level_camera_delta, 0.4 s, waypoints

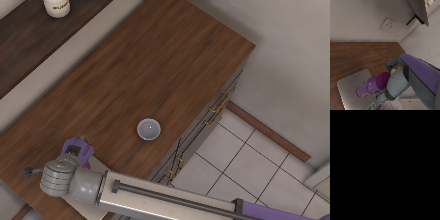R -177 1099 373, 0 100 0, 16 0 99, 72, tips 14 4 122, 24 90 123, 6 93 123, -8 31 76, -18 32 68. Camera 1335, 6 90 44, 100 -7 0

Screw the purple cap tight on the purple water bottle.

R503464499503498500509t501494500i500506499m500504500r500500501l500501503
